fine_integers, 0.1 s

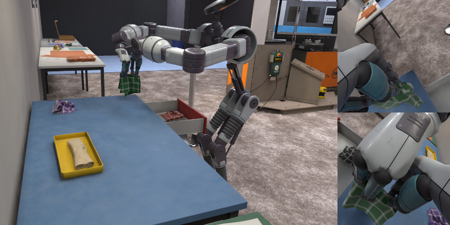R 742 -105 1029, 8 -4 -100, 1 100 -4, 0, tips 21 47 153, 28 64 155, 5 60 154. L 663 -104 1028, 5 -2 -100, 0 100 -2, 0, tips 20 -45 153, 32 -62 155, 5 -63 155. Base. Camera 1183 1774 1433, -36 -87 -33, -93 37 4
74197,-10458,102939,86,30648,-609,0,2092,4660,15337,2794,6439,15521,517,6046,15444,66289,-10362,102814,-9,30868,-325,0,1953,-4465,15323,3170,-6238,15487,545,-6318,15450,0,0,0

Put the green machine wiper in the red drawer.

71624,-12585,102931,9,30579,-807,0,2551,7931,13912,2889,4084,14454,673,5026,14883,63687,-12470,102744,10,30758,-330,0,2550,-7759,13929,2790,-4050,14444,664,-5280,14909,2,16,2
